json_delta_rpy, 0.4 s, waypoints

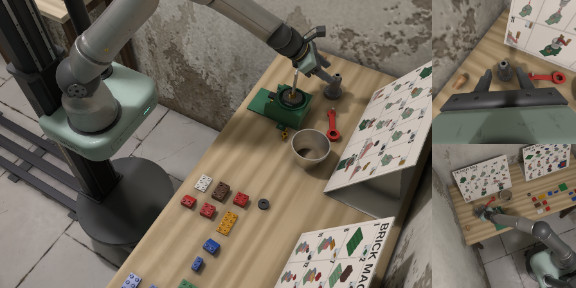R 601 444 881, 63 39 -67, 53 -85 0, 55. Camera 787 -477 1765, -32 48 -82, 86 51 -3

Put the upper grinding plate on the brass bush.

{"arm": {"position": {"x": 23.5, "y": 14.8, "z": -45.6}, "rotation": {"roll": 0.0, "pitch": 0.0, "yaw": 0.5}}}
